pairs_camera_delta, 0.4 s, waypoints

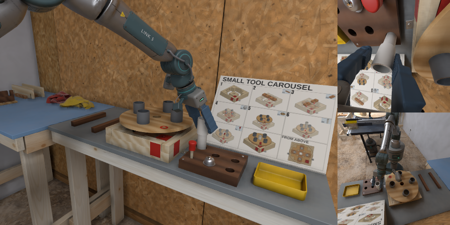R 114 43 756, 37 79 50, -56 -24 79, 53. Camera 1182, 4 -96 -28

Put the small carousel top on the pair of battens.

position x=-4 y=-53 z=-11 rotation rx=+0.0 ry=-0.7 rz=-0.2
